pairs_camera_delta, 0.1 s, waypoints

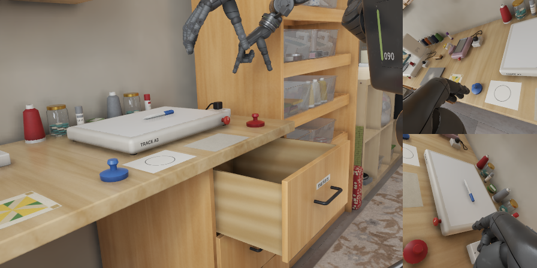R 167 -216 1160, 6 97 23, -100 8 -6, 72, tips 15 -12 123, 15 105 124, 6 44 78, -10 39 71, -22 38 63. L 34 -185 738, 6 97 24, 100 -7 6, 96, tips 15 12 123, 21 -106 124, 4 -106 125, -13 -107 122, -28 -104 102. Camera 484, -6 -97 -24

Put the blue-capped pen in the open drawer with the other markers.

R: position x=-1 y=+1 z=+0 grip=-1 thumb thumb_x=+0 thumb_y=+0 thumb_z=+0 index index_x=+0 index_y=+0 index_z=+0 middle middle_x=+0 middle_y=-1 middle_z=-2 ring ring_x=+0 ring_y=+0 ring_z=-1 little little_x=+1 little_y=+0 little_z=-2 | L: position x=+0 y=+0 z=+1 rotation rx=-0.1 ry=+0.0 rz=+0.0
